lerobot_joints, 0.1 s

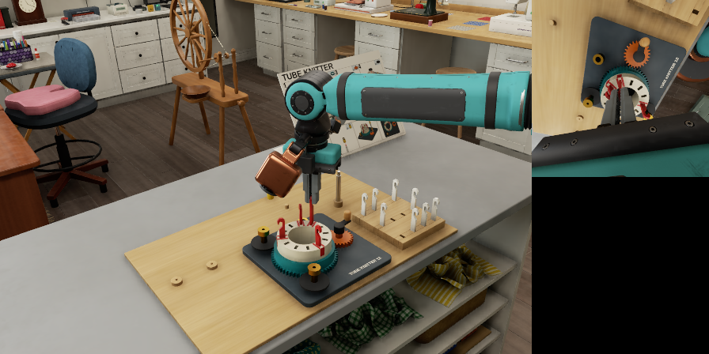R joints -23 -4 99 0 85 -94, 577 218 148, 0 0 -100, -89 -45 0, 4. Camera -82 839 674, 71 -54 -46, -62 -78 -5
{"j1.pos": -22.8, "j2.pos": -3.6, "j3.pos": 98.6, "j4.pos": 0.1, "j5.pos": 84.8, "j6.pos": -94.1, "grip.pos": 4}

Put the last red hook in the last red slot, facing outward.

{"j1.pos": -22.8, "j2.pos": -3.5, "j3.pos": 101.2, "j4.pos": 0.2, "j5.pos": 82.1, "j6.pos": -94.1, "grip.pos": 0}
